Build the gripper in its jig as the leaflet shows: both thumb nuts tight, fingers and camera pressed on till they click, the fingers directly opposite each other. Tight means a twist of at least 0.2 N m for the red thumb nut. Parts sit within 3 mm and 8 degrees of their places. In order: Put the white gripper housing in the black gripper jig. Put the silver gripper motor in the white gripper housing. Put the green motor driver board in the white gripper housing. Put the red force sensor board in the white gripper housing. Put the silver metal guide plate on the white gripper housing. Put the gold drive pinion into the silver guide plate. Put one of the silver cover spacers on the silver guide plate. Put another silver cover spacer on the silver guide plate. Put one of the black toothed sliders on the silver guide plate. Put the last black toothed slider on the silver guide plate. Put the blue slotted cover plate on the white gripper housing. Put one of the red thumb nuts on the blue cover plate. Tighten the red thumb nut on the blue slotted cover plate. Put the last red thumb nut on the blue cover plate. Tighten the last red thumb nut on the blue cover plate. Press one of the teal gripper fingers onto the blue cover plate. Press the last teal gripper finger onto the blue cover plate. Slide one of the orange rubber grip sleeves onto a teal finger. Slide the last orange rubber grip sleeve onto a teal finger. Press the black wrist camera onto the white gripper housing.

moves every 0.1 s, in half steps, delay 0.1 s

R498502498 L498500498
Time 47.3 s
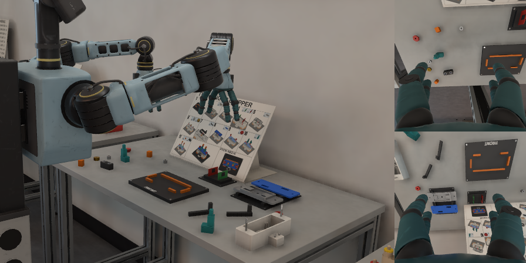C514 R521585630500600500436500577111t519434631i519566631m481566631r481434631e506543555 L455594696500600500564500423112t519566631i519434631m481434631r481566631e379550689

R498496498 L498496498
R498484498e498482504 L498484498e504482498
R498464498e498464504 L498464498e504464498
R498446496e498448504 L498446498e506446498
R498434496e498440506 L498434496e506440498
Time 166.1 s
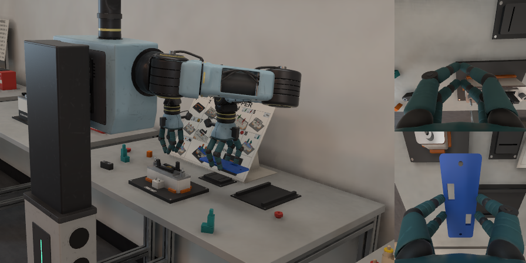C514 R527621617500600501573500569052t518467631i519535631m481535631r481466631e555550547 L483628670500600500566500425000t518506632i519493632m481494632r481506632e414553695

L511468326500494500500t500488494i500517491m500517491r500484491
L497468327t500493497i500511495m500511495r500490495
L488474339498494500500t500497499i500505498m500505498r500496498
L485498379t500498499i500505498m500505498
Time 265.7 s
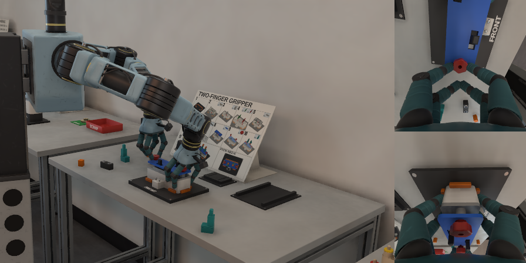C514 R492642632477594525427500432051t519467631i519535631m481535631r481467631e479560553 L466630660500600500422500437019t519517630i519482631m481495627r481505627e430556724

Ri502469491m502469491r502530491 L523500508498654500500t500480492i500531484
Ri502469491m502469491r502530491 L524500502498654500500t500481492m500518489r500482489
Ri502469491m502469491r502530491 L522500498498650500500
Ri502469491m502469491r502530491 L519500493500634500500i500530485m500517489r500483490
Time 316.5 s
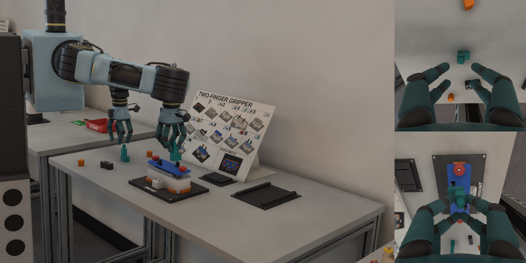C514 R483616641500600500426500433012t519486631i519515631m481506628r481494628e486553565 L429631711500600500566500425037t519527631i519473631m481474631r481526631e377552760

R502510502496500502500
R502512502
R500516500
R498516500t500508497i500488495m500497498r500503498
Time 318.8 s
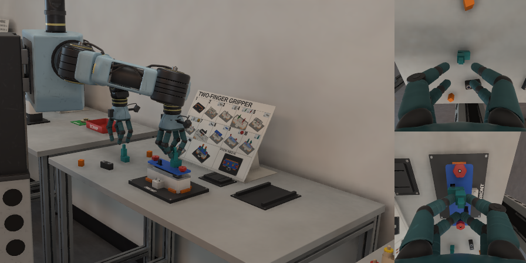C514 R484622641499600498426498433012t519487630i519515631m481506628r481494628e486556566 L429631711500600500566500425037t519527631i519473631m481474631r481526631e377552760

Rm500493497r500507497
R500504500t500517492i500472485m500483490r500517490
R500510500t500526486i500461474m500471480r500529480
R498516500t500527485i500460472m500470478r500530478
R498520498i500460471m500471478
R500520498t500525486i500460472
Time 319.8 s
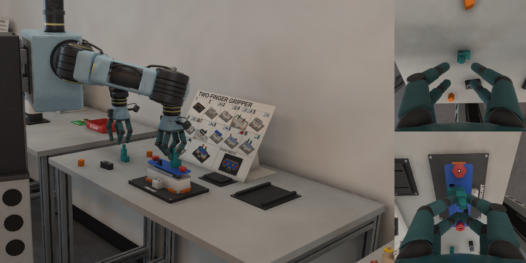C514 R484623641500600497426498433010t519489629i519515631m481504627r481495627e486556567 L429631711500600500566500425037t519527631i519473631m481474631r481526631e377552760

R502516498t500527484i500458469m500469475
Ri500457469r500531475
hold
R502516498
R502518500
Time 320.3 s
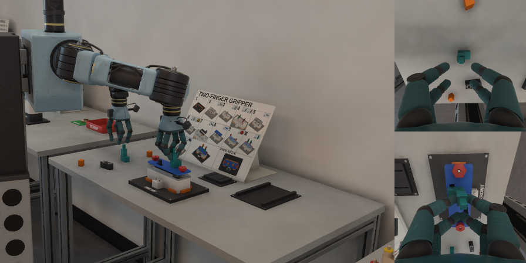C514 R483623641500600497426498433010t519489629i519516631m481504627r481495627e486556567 L429631711500600500566500425037t519527631i519473631m481474631r481526631e377552760

hold
R502516500
hold
hold
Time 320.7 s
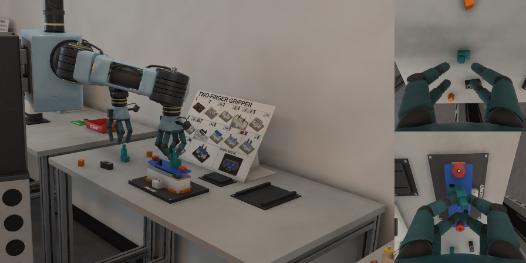C514 R483623641500600497426498433010t519490628i519516631m481504627r481495627e486556567 L429631710500600500566500425037t519527631i519473631m481474631r481526631e377552760

L500520500
L500540500498498498500
L500556500
L500562498
L500554498
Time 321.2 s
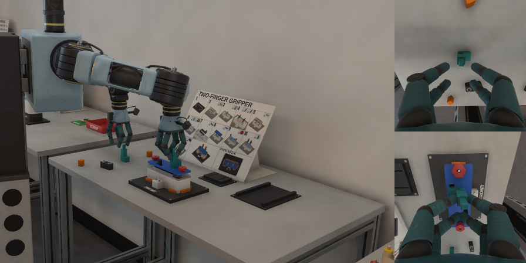C514 R483623641500600497426498433010t519490628i519516631m481504627r481495627e486556567 L429636711501600500566499425037t519527631i519473631m481474631r481526631e378555760

L500544498
hold
hold
hold
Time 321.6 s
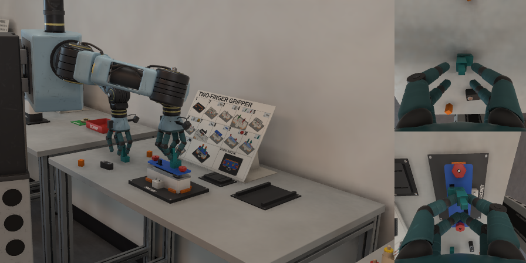C514 R483623641500600497426498433010t519490628i519516631m481504627r481495627e486556567 L429642710501600499566499425037t519527631i519473631m481474631r481526631e379557759

L502504500
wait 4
L502502498
L504502498
Le510492499
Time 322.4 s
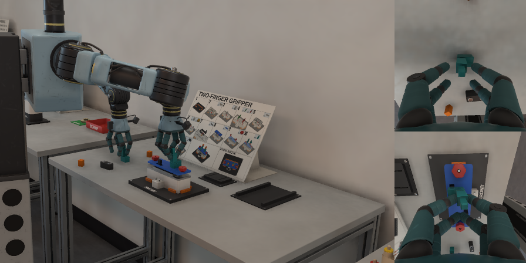C514 R483623641500600497426498433010t519490628i519516631m481504627r481495627e486556567 L429643710501600499566499425037t519527631i519473631m481474631r481526631e379557759

hold
hold
hold
hold
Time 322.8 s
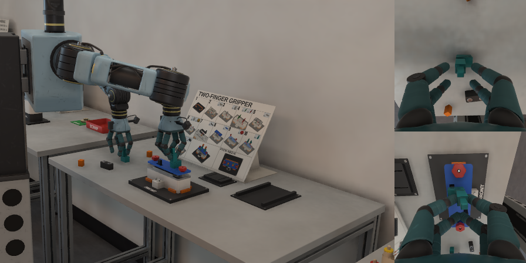C514 R483623641500600497426498433010t519490628i519516631m481504627r481495627e486556567 L429643710501600499566499425037t519527631i519473631m481474631r481526631e380556759

hold
R502512500t500514493i500475487m500482489r500518489 L500502500502500502500t500488500i500512500m500512500r500488500
R502508500t500501500i500501500m500499500r500499500
R502504500t500498500i500502500m500502500r500498500 Lt500488500i500512500m500512500r500488500
R502498498t500495501i500503500m500504500r500496500 Lt500493497i500512496m500512496r500487496
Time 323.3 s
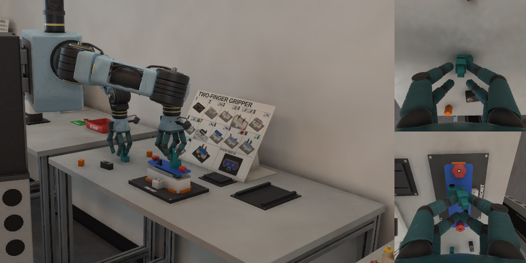C514 R484623641500600497426498433012t519490628i519519631m481505628r481493628e486556567 L429643710500600500566500425019t519517631i519482631m481482631r481518631e381556759

R500480498t500487501i500508499m500514501r500488501 Lt500499500i500501500m500503500r500497500
R498458498t500483502i500511500m500517503r500484503 L498498498t500495498i500508497m500506498r500493497
R496440498t500489502i500507500m500516503r500485503 L496484498500502500500t500489496i500516494m500512495r500488495
R494430494502498502500i500502500m500511502r500490502 L500466496t500483493i500525488m500521489r500479489
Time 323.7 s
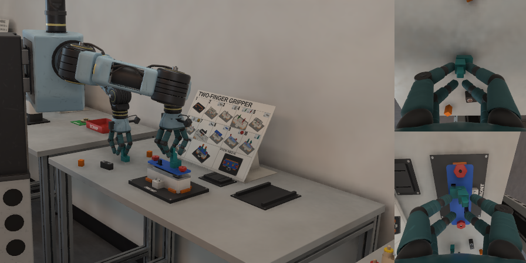C514 R484620641499600498426498433035t519476630i519527631m481518630r481482630e486556566 L430643711500600500566500425014t519515631i519485631m481490630r481510630e381556759

R484422473509488509500i500499500r500494501 L509440487500510500500i500524488m500517491r500483491
R470422446519474519500 L520422469500522500500t500486494i500522489m500513493r500487493
R450454412532456534500m500502500 L543420437500544500500t500487495i500520491m500511495r500489495
R436498385539442545500t500499500 L563428406500566502500t500489496i500519492m500509496r500491496
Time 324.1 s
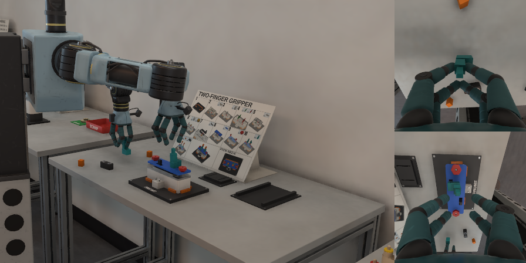C514 R480607635491599505434498425037t519473631i519527631m481526631r481474631e482551555 L432632707500600500559500419012t519513630i519486631m481494628r481505628e383552760

R431548376538438553500r500499500 L581438384500584502500i500517493m500508496r500492496
R433578381534440553500 L590444374500592500500t500490496m500507496r500493496
R445584404527452546500 L590448372500594500500i500515494m500507497r500494497e646474419
R455574428517464535500 L590450372500594500500t500491497m500506497
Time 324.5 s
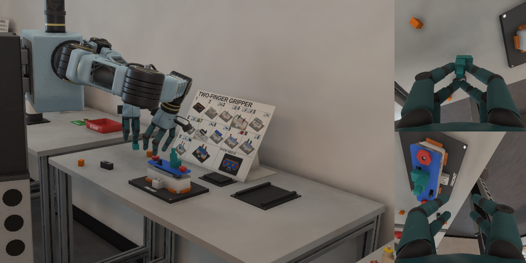C514 R471614619465592515458499409038t519473631i519527631m481527631r481473631e471552540 L444623692499600501523501403012t519514630i519485631m481494628r481506628e400551754

R471550458510478521500 L590450372498594500500r500495497
R482528477 L590450372498594500500i500514494
L588448372498594498500t500491497m500505498r500495498
L588452372496594498500i500514495
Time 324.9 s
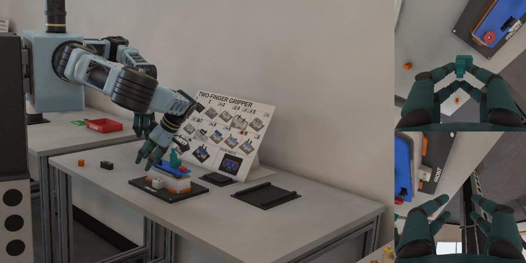C514 R467621611452586515470500404038t519473631i519527631m481527631r481473631e466553535 L461614670498600501467501406012t519514631i519485631m481494628r481506628e424547735

R498502500 L581470382496588498500
L572494395498578498500
R498502502500500500500 L549526430498554498500t500492497i500513495m500504498r500496498
L527546462t500493497i500512495m500503498r500497498
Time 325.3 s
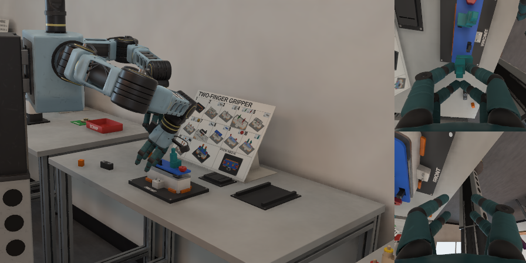C514 R467621611452586515471500404038t519473631i519527631m481527631r481473631e466553535 L472611654498600501433500426012t519514631i519485631m481493628r481506628e433546721

L509544487t500494498m500503499r500497499
Li500511496m500502499r500498499
Lt500493497i500513495m500504498r500496498
L498506502t500492497
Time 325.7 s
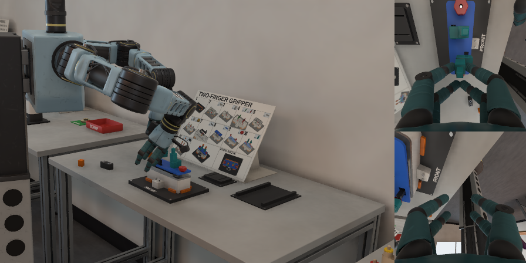C514 R467621611451586515471500404038t519473631i519527631m481527631r481473631e466553535 L474616651499600501426500432013t519514631i519485631m481493628r481506628e435549715

hold
hold
Li500514494m500505498r500495498
R498500502
R498500504 L496500504
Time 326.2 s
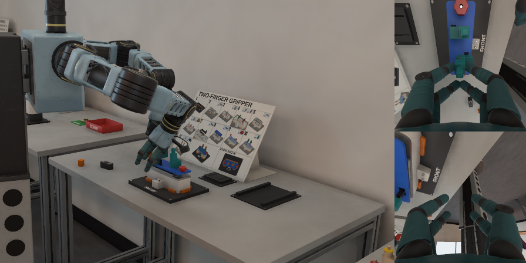C514 R467621611451586515471500404038t519473631i519527631m481527631r481473631e466553535 L475617651500600500427500432012t519514631i519485631m481493628r481506628e435549715

R498500504 Lt500491497
R498500504 L496500504
hold
hold
